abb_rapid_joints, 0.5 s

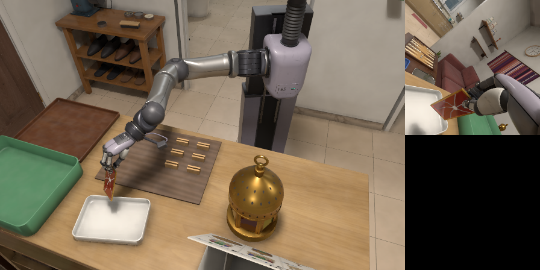R joints 120 81 68 76 41 60 -121, 521 -622 195, 22 -37 -90, 53 -73 43, 0, tips 12 35 104, 19 45 105, 6 45 105, -8 36 47. Torso joints 712. Base. Camera 1096 -365 893, -71 1 -71, 5 100 -3
MoveAbsJ [119.8,81.1,67.9,75.7,40.7,59.9,-121.3], vmax, fine, tool0;
g_MoveTo 0.0;
Set_thumb [12.2,35.2,104.4];
Set_index [19.2,45.1,105.0];
Set_middle [5.6,45.0,105.5];
Set_ring [-8.4,35.8,46.7];
Set_torso [712.4];
Set_base [0.0,0.0,0.0];

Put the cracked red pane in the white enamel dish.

MoveAbsJ [105.1,61.4,63.4,44.0,40.5,45.4,-106.1], vmax, fine, tool0;
Set_thumb [19.2,75.7,75.9];
Set_index [15.3,25.0,93.8];
Set_middle [2.6,22.1,89.5];
Set_ring [-8.4,35.4,47.0];
Set_base [0.1,-0.1,0.0];
